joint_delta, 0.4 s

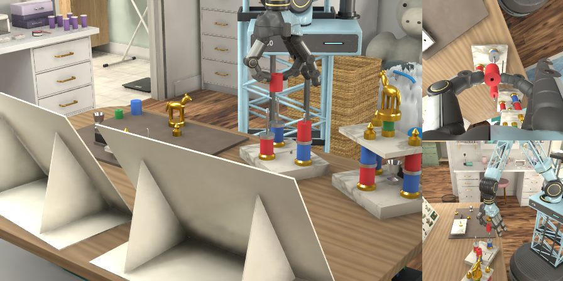R joints 45 33 54 115 -35 49 -86, 633 -21 204, 1 0 -100, -42 91 0, 27, tips 0 -27 158, 30 102 174, 0 24 159, -30 95 176. Torso joints 505. Camera 2351 1 659, -94 -10 -34, -10 99 -2

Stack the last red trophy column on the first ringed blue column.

R494508494503493488505485t500508497i500506496m500487495r500500500
